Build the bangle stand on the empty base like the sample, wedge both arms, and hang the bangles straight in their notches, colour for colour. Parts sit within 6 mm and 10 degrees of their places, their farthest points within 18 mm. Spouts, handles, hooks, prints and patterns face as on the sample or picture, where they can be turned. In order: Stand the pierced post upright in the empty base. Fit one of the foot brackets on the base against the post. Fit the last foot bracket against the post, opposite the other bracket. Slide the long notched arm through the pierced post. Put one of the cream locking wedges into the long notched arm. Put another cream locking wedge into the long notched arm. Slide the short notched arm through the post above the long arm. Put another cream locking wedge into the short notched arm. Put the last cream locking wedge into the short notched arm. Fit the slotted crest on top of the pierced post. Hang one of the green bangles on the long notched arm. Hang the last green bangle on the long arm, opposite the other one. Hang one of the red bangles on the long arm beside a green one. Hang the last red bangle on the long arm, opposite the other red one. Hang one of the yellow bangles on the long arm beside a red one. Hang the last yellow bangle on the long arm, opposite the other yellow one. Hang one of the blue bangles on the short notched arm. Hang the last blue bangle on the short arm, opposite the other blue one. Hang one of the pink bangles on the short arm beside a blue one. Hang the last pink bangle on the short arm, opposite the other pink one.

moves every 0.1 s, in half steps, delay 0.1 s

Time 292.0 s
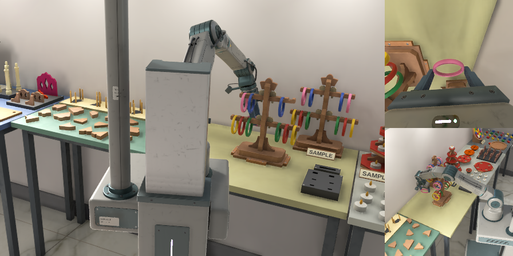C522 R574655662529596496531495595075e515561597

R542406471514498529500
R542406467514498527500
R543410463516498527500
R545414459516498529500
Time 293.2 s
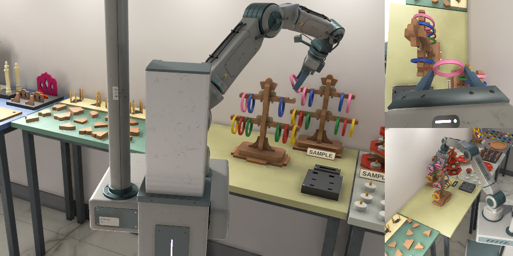C522 R603608629464588530532482593075e554544561

R518544421520498533500
R507558430518496533500
R491564451518496533500
R480558471516498529500
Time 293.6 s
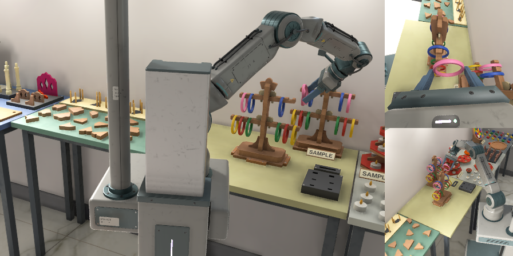C522 R608616613444572540535477591075e566549550

R477538490513498521500
R478518504509498515500
R485506507
hold
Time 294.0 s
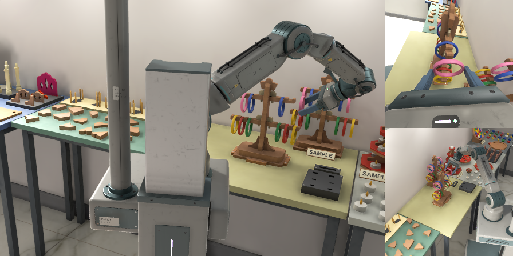C522 R603625610432557546538474589075e571555547

R500498500500500500500
hold
R498500502
R483496507
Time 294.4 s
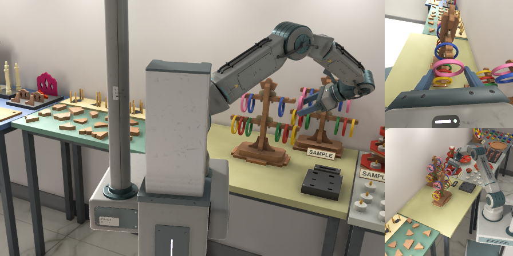C522 R603625610431556546538474589075e572555547

R469492514
R461496517500498502500
R463504515
R477512510
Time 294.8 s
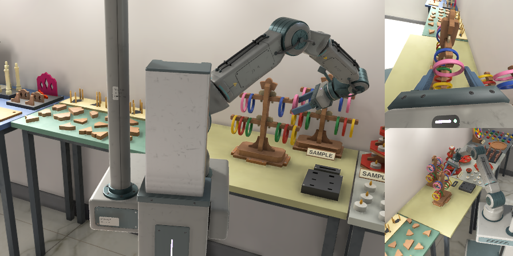C522 R597624612431556546538474589075e569552548

R490516503
R498520500502502500500
R498518498500504500500
R498510496
